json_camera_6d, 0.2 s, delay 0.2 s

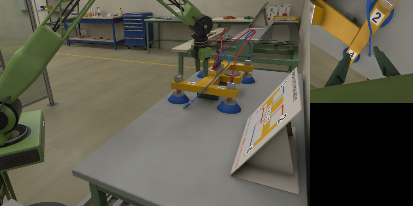R 235 -152 1198, 13 84 53, 35 46 -82, 64. Base. Camera 533, -4 -91 -40
{"arm": {"position": [0.235, -0.152, 1.198], "rotation": [0.929, -0.289, 0.230, 0.346, 0.462, -0.817], "gripper": 0.064}, "base": [0.000, 0.000, 0.000]}

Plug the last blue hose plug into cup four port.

{"arm": {"position": [0.207, -0.108, 1.160], "rotation": [0.849, -0.253, 0.463, 0.523, 0.527, -0.670], "gripper": 0.064}, "base": [0.000, 0.000, 0.000]}
